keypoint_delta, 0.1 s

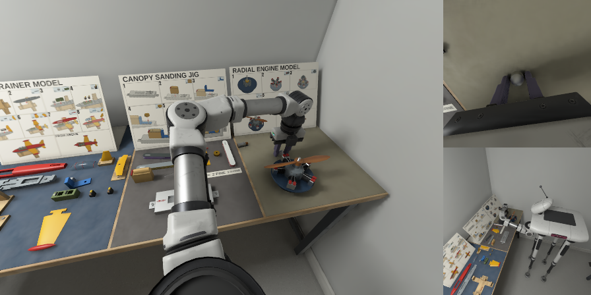R 244 482 486, 0 100 1, 99 0 17, 34. Base. Head -11 43. Camera 498, 0 68 73, 100 0 0

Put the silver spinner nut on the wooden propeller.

R500500500534500505467500494 B500500500
